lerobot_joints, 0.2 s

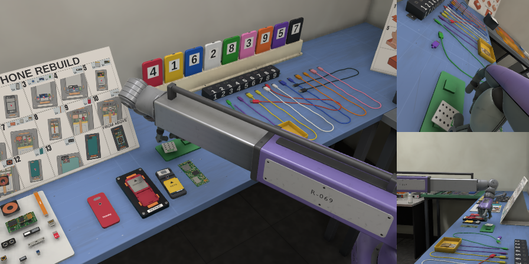R joints 22 88 265 -32 -108 120, 657 -351 45, -1 -1 -100, -83 -55 1, 21, tips 17 20 105, 17 76 105, 6 36 87, -9 32 78, -18 32 70. Torso joints 592. Base. Camera 363 553 851, 18 -75 -63, -96 -26 3
{"j1.pos": 21.6, "j2.pos": 87.9, "j3.pos": 264.8, "j4.pos": -32.1, "j5.pos": -108.5, "j6.pos": 120.2, "grip.pos": 22, "thumb_x.pos": 16.9, "thumb_y.pos": 20.5, "thumb_z.pos": 105.5, "index_x.pos": 16.7, "index_y.pos": 75.7, "index_z.pos": 105.0, "middle_x.pos": 6.1, "middle_y.pos": 36.3, "middle_z.pos": 86.5, "ring_x.pos": -8.6, "ring_y.pos": 31.5, "ring_z.pos": 78.0, "little_x.pos": -18.2, "little_y.pos": 31.9, "little_z.pos": 70.1, "t1.pos": 591.7, "forward.pos": 0.0, "left.pos": 0.0, "turn_left.pos": 0.0}

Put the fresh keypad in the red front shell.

{"j1.pos": 20.9, "j2.pos": 87.2, "j3.pos": 274.9, "j4.pos": -31.6, "j5.pos": -108.2, "j6.pos": 121.2, "grip.pos": 22, "thumb_x.pos": 17.0, "thumb_y.pos": 20.3, "thumb_z.pos": 105.4, "index_x.pos": 16.7, "index_y.pos": 75.8, "index_z.pos": 105.0, "middle_x.pos": 5.8, "middle_y.pos": 36.2, "middle_z.pos": 85.9, "ring_x.pos": -8.7, "ring_y.pos": 31.4, "ring_z.pos": 77.6, "little_x.pos": -17.9, "little_y.pos": 32.1, "little_z.pos": 70.7, "t1.pos": 591.7, "forward.pos": 0.0, "left.pos": 0.0, "turn_left.pos": 0.0}
